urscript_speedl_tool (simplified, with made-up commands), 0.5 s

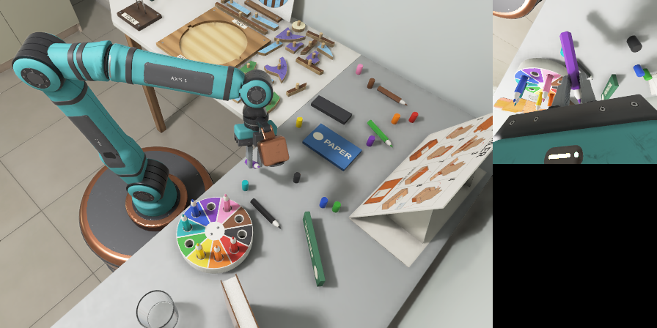R 17 900 587, -2 90 -43, 96 14 26, 19. Base. Camera 1027, -1 84 54, 100 1 0

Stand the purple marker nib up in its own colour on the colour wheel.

speedl(in_tool([-0.042, -0.160, -0.003, 0.12, -0.63, 0.29]), a=5)
rq_move(225)
set_base([0.000, 0.000, 0.000])
